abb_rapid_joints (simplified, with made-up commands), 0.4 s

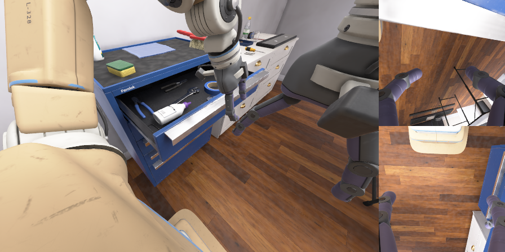R joints 164 -19 -106 71 -71 72 94, 281 39 180, 0 0 -100, 0 100 0, 126, tips 0 -74 146, 0 74 147. L joints -22 146 62 122 -54 22 19, 416 174 130, 41 -24 -88, 89 32 32, 62, tips 0 42 146, 0 -36 146. Torso joints 297. Camera 106 60 348, 49 51 -71, 72 -70 0
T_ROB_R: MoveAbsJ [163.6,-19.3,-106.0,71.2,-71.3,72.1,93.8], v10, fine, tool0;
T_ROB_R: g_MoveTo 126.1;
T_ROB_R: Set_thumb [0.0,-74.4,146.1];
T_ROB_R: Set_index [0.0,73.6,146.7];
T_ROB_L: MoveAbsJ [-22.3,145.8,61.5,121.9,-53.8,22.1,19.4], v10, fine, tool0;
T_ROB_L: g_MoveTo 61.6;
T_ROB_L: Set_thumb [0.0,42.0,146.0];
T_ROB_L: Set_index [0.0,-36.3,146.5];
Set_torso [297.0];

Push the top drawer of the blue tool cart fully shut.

T_ROB_R: MoveAbsJ [163.8,-19.4,-106.1,71.1,-71.3,72.4,93.7], v10, fine, tool0;
T_ROB_L: MoveAbsJ [-28.7,141.4,61.5,127.4,-54.9,16.3,9.0], v150, fine, tool0;
T_ROB_L: g_MoveTo 60.0;
T_ROB_L: Set_thumb [0.0,38.9,146.0];
T_ROB_L: Set_index [0.0,-37.8,146.8];
Set_torso [296.2];
